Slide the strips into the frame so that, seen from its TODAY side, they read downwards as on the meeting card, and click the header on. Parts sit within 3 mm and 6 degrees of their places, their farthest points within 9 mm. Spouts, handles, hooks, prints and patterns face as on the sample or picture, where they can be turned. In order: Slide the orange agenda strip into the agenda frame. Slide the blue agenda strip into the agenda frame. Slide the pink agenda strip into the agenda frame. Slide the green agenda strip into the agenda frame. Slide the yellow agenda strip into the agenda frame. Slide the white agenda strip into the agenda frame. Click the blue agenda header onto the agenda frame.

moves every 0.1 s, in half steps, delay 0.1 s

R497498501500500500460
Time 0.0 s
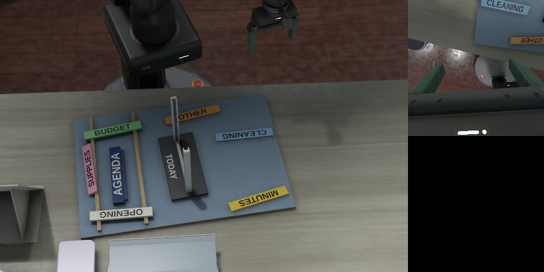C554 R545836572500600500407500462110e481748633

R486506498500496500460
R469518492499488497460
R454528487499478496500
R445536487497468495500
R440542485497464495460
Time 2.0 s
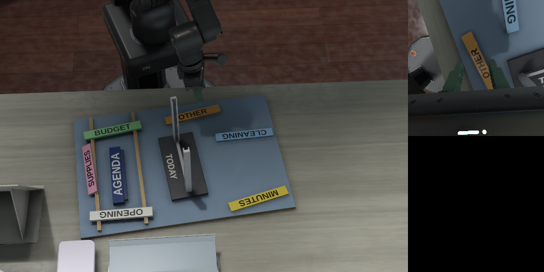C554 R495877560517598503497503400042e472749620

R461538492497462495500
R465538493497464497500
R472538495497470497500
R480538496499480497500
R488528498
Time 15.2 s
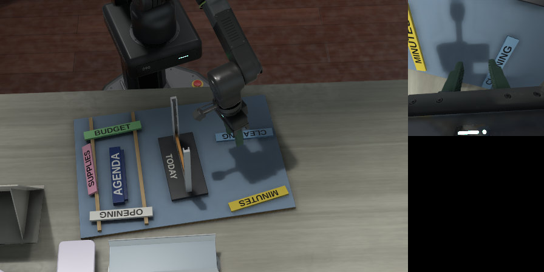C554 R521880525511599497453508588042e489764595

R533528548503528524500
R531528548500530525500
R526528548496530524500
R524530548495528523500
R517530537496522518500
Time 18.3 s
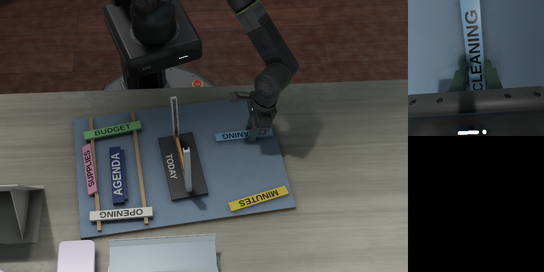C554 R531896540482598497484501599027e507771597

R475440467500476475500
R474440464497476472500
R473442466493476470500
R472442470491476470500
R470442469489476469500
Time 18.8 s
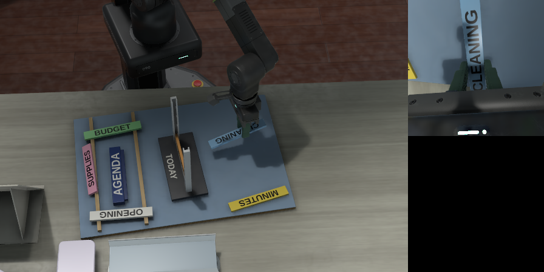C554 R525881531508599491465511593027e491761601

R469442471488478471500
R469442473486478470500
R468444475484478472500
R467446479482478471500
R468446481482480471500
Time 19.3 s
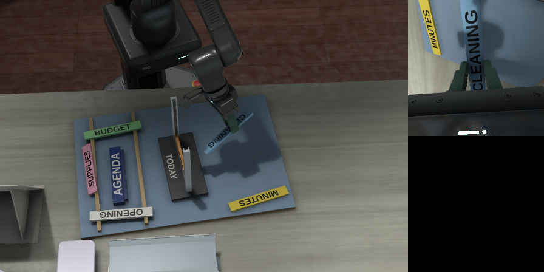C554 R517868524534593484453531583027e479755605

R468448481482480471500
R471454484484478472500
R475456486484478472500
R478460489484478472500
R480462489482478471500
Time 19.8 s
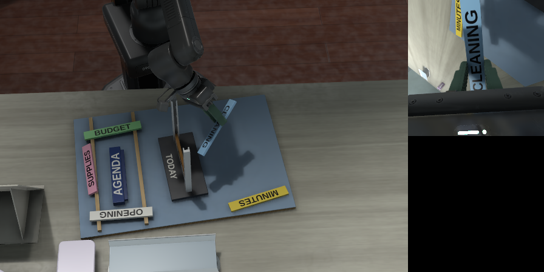C554 R509855520560577479451557566027e467753607

R480466489482478471500
R480466491482478471500
R479468493482478471500
R478470495482478471500
R477474495482480471500
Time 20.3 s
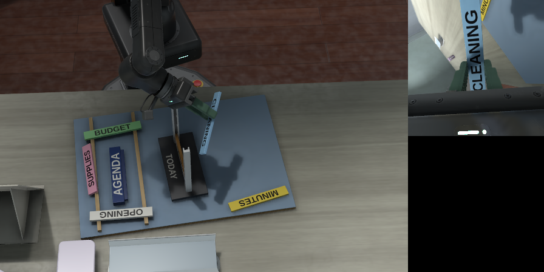C554 R504846517581555482457578545027e460755602

R474476496480480470500
R469478498480482470500
R464480501480482470500
R461484502480482470500
R457490503478484470500
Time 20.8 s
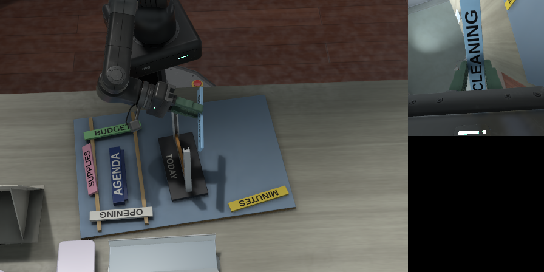C554 R496839516595529490474594522027e451760592

R454498506478486470500
R451506509480486470500
R461518510486488479500
R474526508490492486500
R489518507
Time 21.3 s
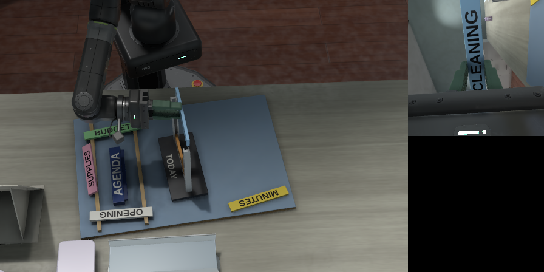C554 R483841517600502500498600502027e441771578

R497506503499500497500
hold
hold
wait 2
R503498503
R505498504
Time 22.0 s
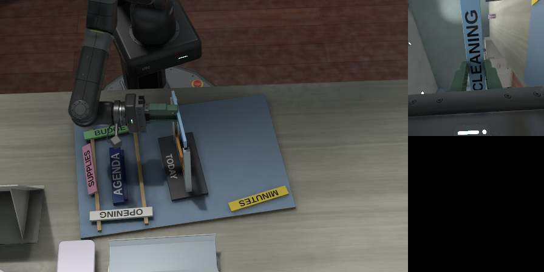C554 R482843517600500501500600500027e440772577

hold
hold
hold
R499504504
R501510504
R501510503
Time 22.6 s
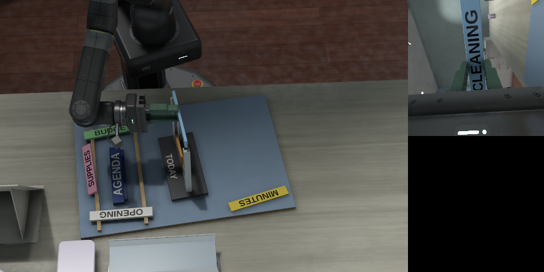C554 R483844518600500501500600500027e440772577

R501508503
R501510504
R501514503
R501524503
R501536503
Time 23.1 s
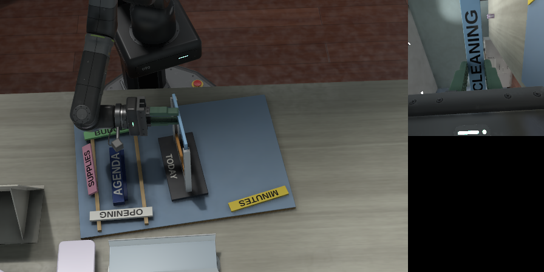C554 R483848518600500501500600500027e440775575

R501554503
R501568503
R501576503
R501578503
R501574503
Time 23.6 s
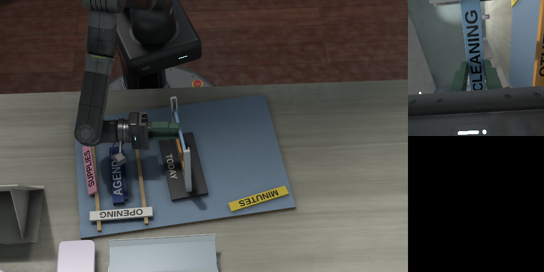C554 R483864518600500501500600500027e438783567

R501568503
R501554503
R501538503499500502510
R501520503499500502506
hold
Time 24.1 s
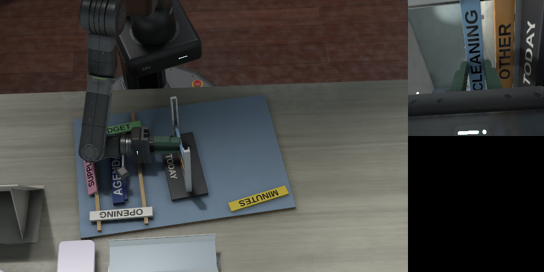C554 R483879518600500501500600500027e437794559

hold
hold
hold
hold
hold
R487498500
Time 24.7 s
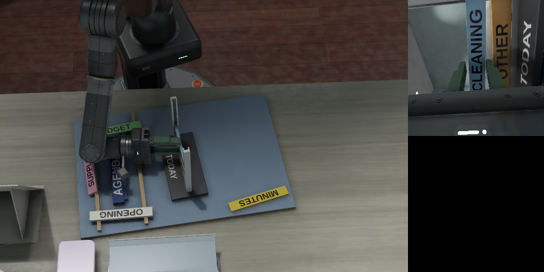C554 R483880518600500501500600500033e437795559

R473498498
R461496496499496508500
R459494497501492517500
R463492498500490525500
R471492499500488532500
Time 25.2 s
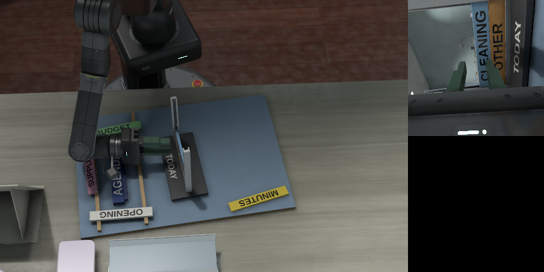C554 R473879517599511506489599501033e433792561

R472492497499488535500
R470494495497488535500
R463494490497490537500
R459496489497490537500
R452496487497490537500
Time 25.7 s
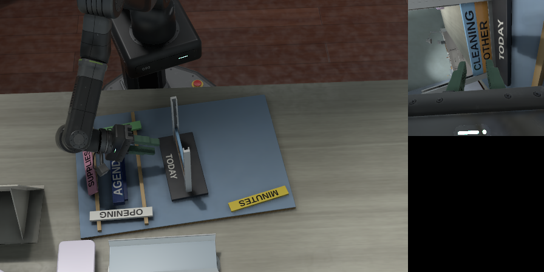C554 R465878515591540515460592497033e436786565

R446500485497490537500
R437502482497490537500
R429508479497488537500
R418514475497488535500
R411520476499488535500
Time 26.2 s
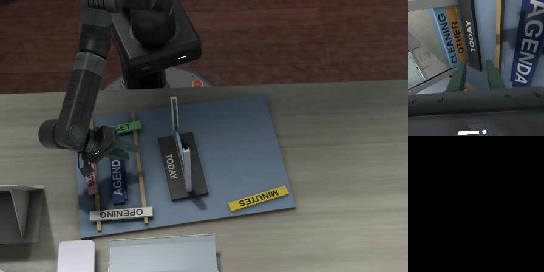C554 R446879509568570522431571489033e436784566

R405526476499488535500
R404530478499488535500
R410530479498488531500
R426530482497490528500
R452530487495494523500
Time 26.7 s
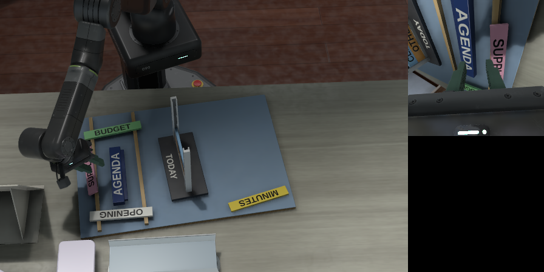C554 R421887503542586528414548481033e433792561

R475530492494496517500
R490520497
hold
hold
hold
R507510504
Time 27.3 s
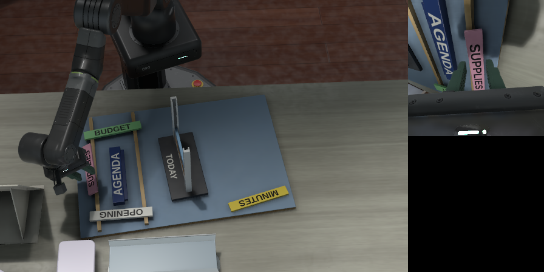C554 R418891502535590527411541479033e433794560

R511522504
R511524504
R510516503500500500467
R507508504
R505504504
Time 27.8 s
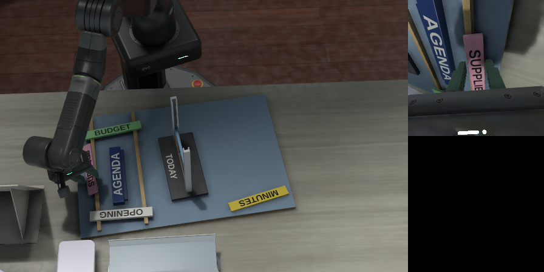C554 R420896502535590527411541479033e434796559

hold
hold
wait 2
R510484507506510500500
R519468512515522500500
R527460515518528502500
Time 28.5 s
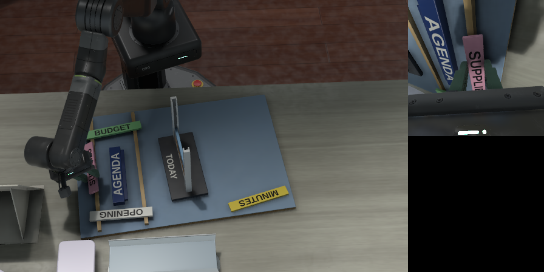C554 R421895503536589528410542485026e434795559

R529464516523530501500
R531470516523530499500
R531472516523530501500
R530472518525530502500
R530474518525532502500
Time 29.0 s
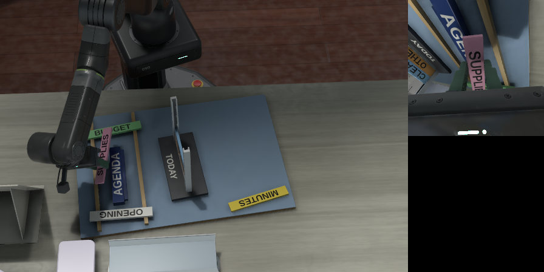C554 R429886506544583534410540519026e436792561

R529476516525532502500
R527476515525530502500
R527476515525528502500
R527476515525528502500
R525476512525530502500
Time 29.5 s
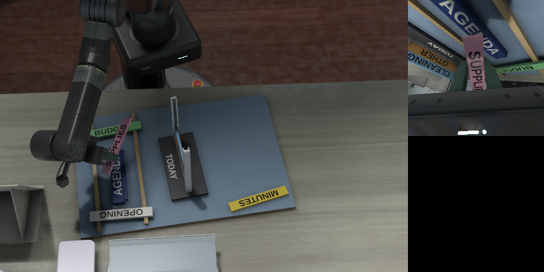C554 R437880510554575539420531551026e437790562

R525476512525530502500
R525478514527528502500
R525478514527528502500
R524478512527528502500
R524476512527528502500
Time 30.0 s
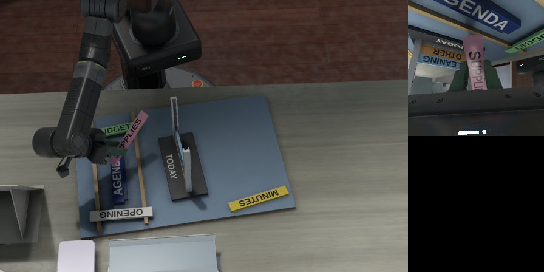C554 R443875513563566540437514576026e437788563

R524476512527526502500
R522476511527526500500
R522478509529526501500
R522478509529526501500
R524476510529526501500
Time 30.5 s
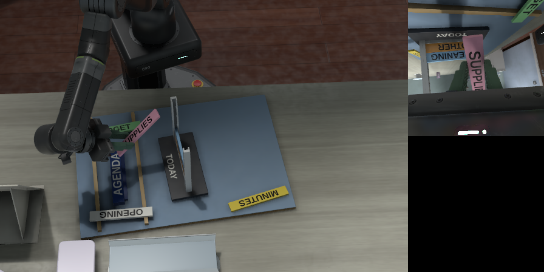C554 R450868515573556539460488591026e437785565

R522476509529526501500
R523476507530526499500
R523476507530524499500
R523476507530524499500
R523476507530524499500
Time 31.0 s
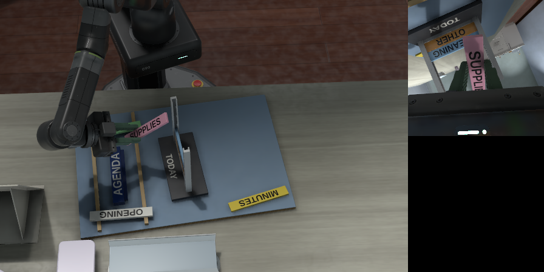C554 R456862516582545535482463591026e437782568

R523474507530524497500
R523474507530522497500
R523474507530522497500
R523474505532522498500
R523474505533520496500
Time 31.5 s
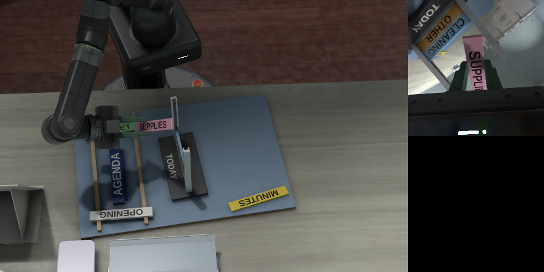C554 R462856517590533528498438578026e436779571

R523474505533520496500
R523474505533520494500
R523472505532520493500
R525474506532518493500
R525474508533518494500
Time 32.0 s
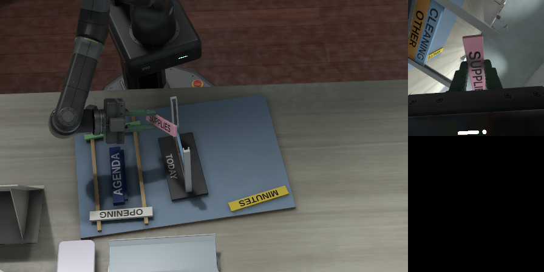C554 R468850518596521520506419558026e437777573

R527474507533518494500
R525474506534516492500
R527476509534514492500
R527478509534514492500
R529480509534514492500
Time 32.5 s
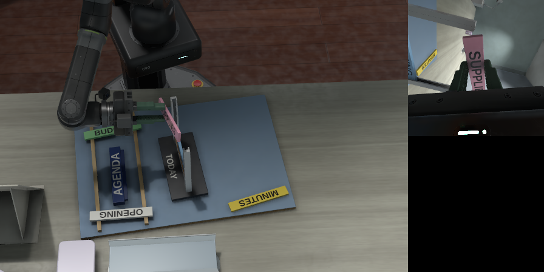C554 R475843519599508509506403525026e438772578

R528484511535514490500
R526498511530512491500
R524508512525508493500
R515508507514504496500
R505502504504502499500
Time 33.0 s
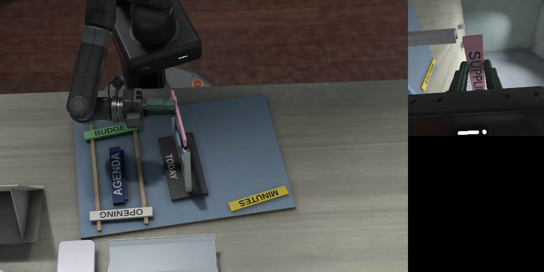C554 R481843521600500501500400500026e440771579

hold
R501498504
hold
hold
R501504503
R501508503500498500500
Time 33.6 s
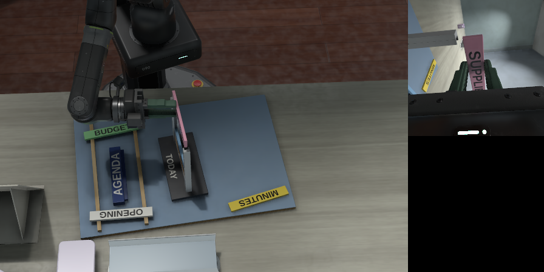C554 R481843521600500501500400500026e440771579

R501510503
R501508503
R501508503
R501512503
R501520503
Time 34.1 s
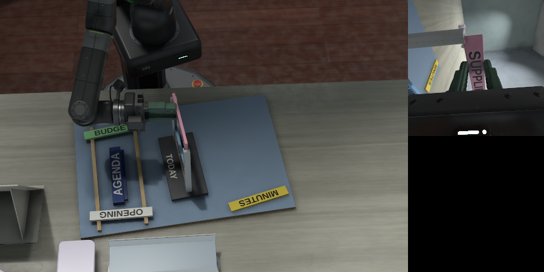C554 R481847521600500502500400500026e439773577

R501528503
R501542504
R501552504
R501560503
R501564503
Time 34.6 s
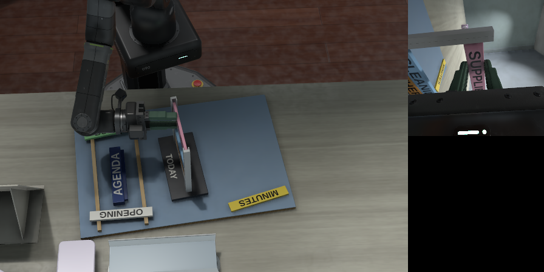C554 R481859521600500502500400499026e438780570

R501560503
R501552503
R501540503
R501530503500500500510
R501514503500500500507
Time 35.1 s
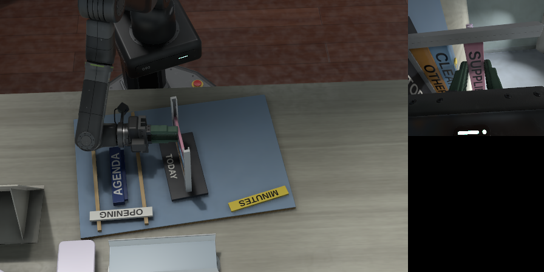C554 R481871521600500502500400500026e436788564

hold
hold
R501498503
hold
hold
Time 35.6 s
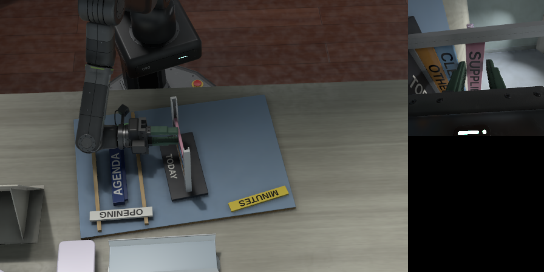C554 R481873521600500502500400499033e436789563

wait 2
R487498500
R473498500497500501500
R461500502492496506500
R458504507484490510500
R466506514477484514500
